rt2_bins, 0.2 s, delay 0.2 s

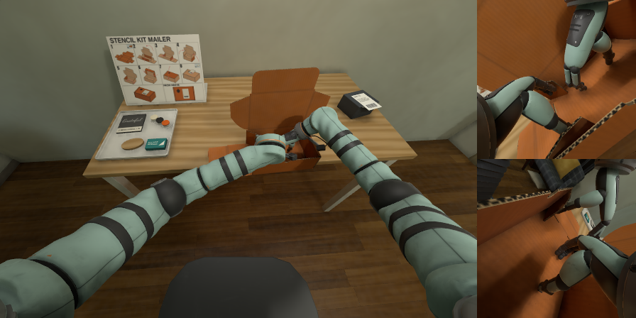R 575 -174 795, 19 3 -98, -10 99 1, 59, tips 11 3 105, 15 75 105, 4 74 105. L 540 -87 826, 12 1 -99, -99 -10 -12, 81, tips 13 9 104, 18 -88 105, 4 -90 105. Base. Head 0 46. Camera 143 0 1337, 58 0 -81, 0 -100 0

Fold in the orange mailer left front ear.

0 128 128 128 128 128 128 73 128 127 128 128 129 128 128 128 128 129 128 128 128 128 128 0 128 128 128 128 128 128 128 128 128 128 128 128 128 128
